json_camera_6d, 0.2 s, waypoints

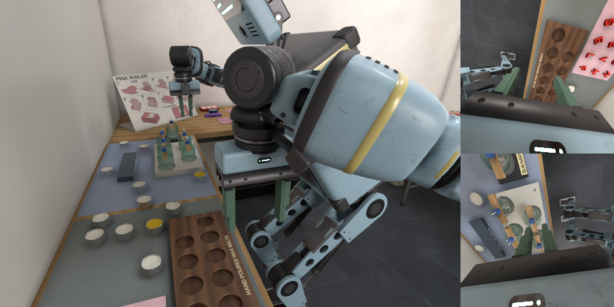R -170 -158 992, 2 92 40, 96 -13 24, 20. L 39 97 391, 2 92 40, -96 12 -24, 70. Base. Camera 408, -2 -92 -40
{"right": {"position": [-0.170, -0.158, 0.992], "rotation": [-0.274, -0.376, 0.885, 0.961, -0.128, 0.244], "gripper": 0.020}, "left": {"position": [0.039, 0.097, 0.391], "rotation": [0.272, 0.378, -0.885, -0.962, 0.122, -0.243], "gripper": 0.070}, "base": [0.000, 0.000, 0.000]}

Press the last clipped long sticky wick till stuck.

{"right": {"position": [-0.174, -0.178, 1.034], "rotation": [-0.274, -0.380, 0.884, 0.961, -0.129, 0.243], "gripper": 0.020}, "left": {"position": [0.039, 0.097, 0.391], "rotation": [0.272, 0.377, -0.885, -0.962, 0.122, -0.243], "gripper": 0.070}, "base": [0.000, 0.000, 0.000]}
